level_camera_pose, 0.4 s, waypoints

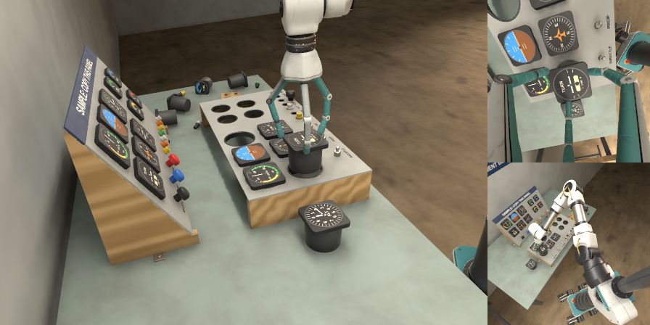R 101 425 773, 2 100 0, 88 -2 -48, 89, tips 0 -52 199, 43 25 199, -44 25 199. Base. Camera 1392, -4 53 85, 100 8 0
R525606443502600500588498452089t500500500i500500500m500500500 B500500500

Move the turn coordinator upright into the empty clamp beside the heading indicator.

R525619443502600499587498452074t500546490i449464482m552463482 B500499500
